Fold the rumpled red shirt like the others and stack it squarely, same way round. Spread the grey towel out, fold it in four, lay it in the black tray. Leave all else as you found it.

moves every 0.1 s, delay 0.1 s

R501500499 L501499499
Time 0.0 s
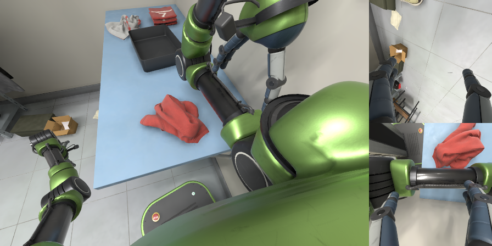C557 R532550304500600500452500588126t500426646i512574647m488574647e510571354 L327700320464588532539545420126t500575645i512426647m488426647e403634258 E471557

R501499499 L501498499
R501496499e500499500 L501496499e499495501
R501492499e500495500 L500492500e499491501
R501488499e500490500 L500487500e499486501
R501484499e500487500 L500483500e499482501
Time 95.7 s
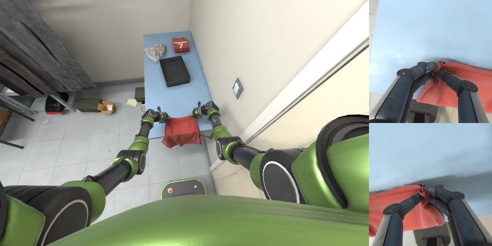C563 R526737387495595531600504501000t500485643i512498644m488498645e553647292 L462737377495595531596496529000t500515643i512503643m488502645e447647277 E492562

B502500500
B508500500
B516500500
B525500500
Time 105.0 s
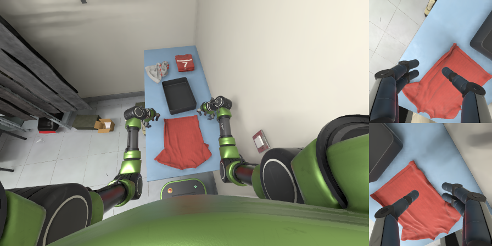C563 R539705368501599511591504458046t500468645i512531646m488530646e556656267 L447705355497599510573496568045t500532646i512469647m488470646e445656250 E492562

R502484468494517502500 L495485466495483497500
R501488467494517501500 L496487465495483497500
R500491469495516501500 L497491467495485498500
R499494472496514501500 L498494470495487498500
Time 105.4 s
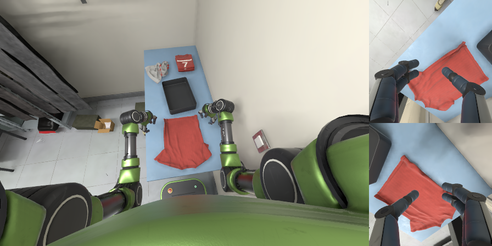C563 R540700358501600505581502441046t500468645i512531646m488530646e556657258 L446700345499600504559497581045t500532646i512469647m488470646e446657242 E492562

R499496477497511501500 L498497476496490499500
R499498482497508500500 L499498482497492499500
L499499489
R500499494499502500500
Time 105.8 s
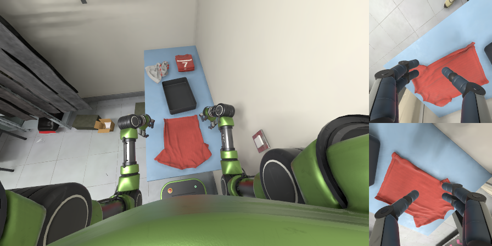C563 R539699351500600501573500432046t500468645i512531646m488530646e556657253 L445699337500600500549500587045t500532646i512469647m488470646e446657237 E492562

R500499498 L500499497500499500500
hold
hold
hold
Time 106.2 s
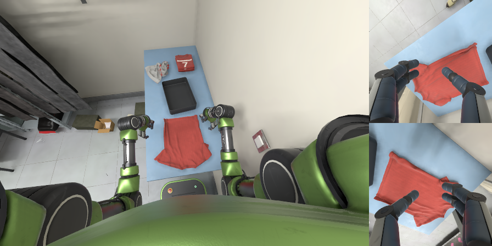C563 R539699350500600500572500431046t500468645i512531646m488530646e556657252 L445699336500600500548500588045t500532646i512469647m488470646e446657236 E492562

hold
R500500499 L500500499
R500501499 L500501500
hold
hold
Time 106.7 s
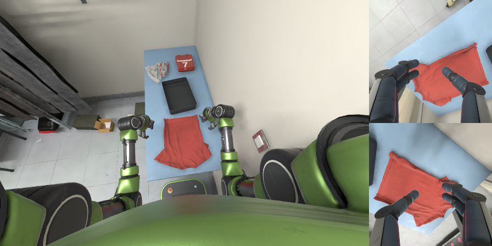C563 R539700350500600500572500431046t500468645i512531646m488530646e556657253 L445699336500600500548500588045t500532646i512469647m488470646e446657236 E492562

R500500499 L500500499
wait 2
B500502497
B500509490
B500518478
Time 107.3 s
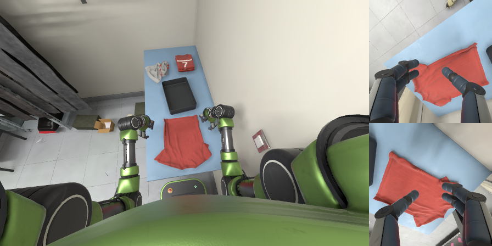C563 R539700350500600500572500431046t500468645i512531646m488530646e555657253 L445700336500600500548500588045t500532646i512469647m488470646e446657236 E492562

B501529466
B502538454
B502547445
B503554436
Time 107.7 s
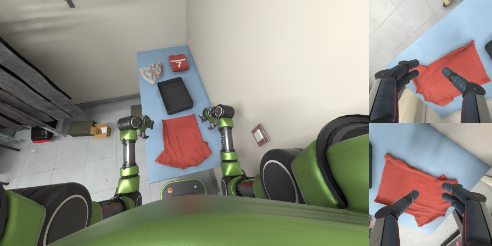C563 R538700350500600500572500431046t500468645i512531646m488530646e552657251 L444700336500600500548500588045t500532646i512469647m488470646e442657237 E492562

B504560429
B505564423
B505567419
B505569418
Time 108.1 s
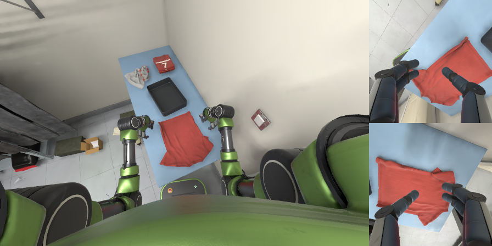C562 R539700351500600501572500431046t500468645i512531646m488530646e555657253 L445700337500600500548500588045t500532646i512469647m488470646e446657237 E492562

B505569418
B505567420
B505563423
B504558429
